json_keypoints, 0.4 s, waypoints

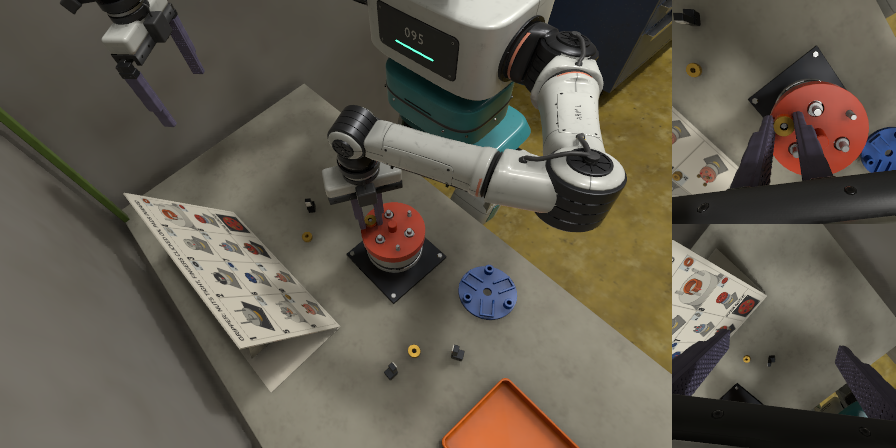R 541 -225 362, 0 0 -100, -82 -58 0, 128. L 417 134 149, 0 0 -100, -85 52 0, 23. Base. Camera 654 481 866, -22 -47 -86, -74 65 -16
{"right": {"points": [540.9, -225.7, 482.1, 601.2, -182.9, 362.1, 480.2, -268.1, 362.1]}, "left": {"points": [416.8, 134.2, 269.4, 398.1, 145.6, 149.5, 435.0, 123.2, 149.4]}, "base": [0.0, 0.0, 0.000]}

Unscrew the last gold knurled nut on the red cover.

{"right": {"points": [540.8, -225.7, 482.2, 601.2, -182.9, 362.2, 480.2, -268.1, 362.2]}, "left": {"points": [416.3, 135.4, 269.4, 406.5, 131.8, 149.5, 425.6, 138.7, 149.4]}}
